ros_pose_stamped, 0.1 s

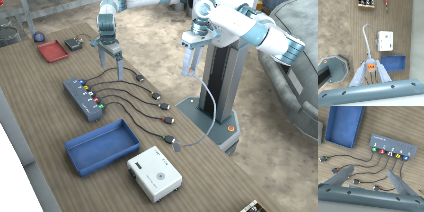R 716 -98 1035, 0 0 -100, 0 -100 0, 128. L 606 292 1202, 22 3 -97, 97 -1 22, 39. Camera 1335 886 1921, -50 -51 -70, -74 68 2
right_pose: {position: {x: 0.7157, y: -0.0981, z: 1.0354}, orientation: {x: 1.000, y: 0.000, z: -0.001, w: 0.001}}
right_gripper: {position: 0.1280}
left_pose: {position: {x: 0.6056, y: 0.2920, z: 1.2022}, orientation: {x: 0.706, y: 0.699, z: 0.089, w: 0.069}}
left_gripper: {position: 0.0388}

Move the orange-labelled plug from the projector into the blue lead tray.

right_pose: {position: {x: 0.7158, y: -0.0984, z: 1.0354}, orientation: {x: 1.000, y: 0.000, z: -0.001, w: 0.001}}
left_pose: {position: {x: 0.6227, y: 0.2791, z: 1.2129}, orientation: {x: 0.779, y: 0.616, z: 0.093, w: 0.066}}
left_gripper: {position: 0.0004}
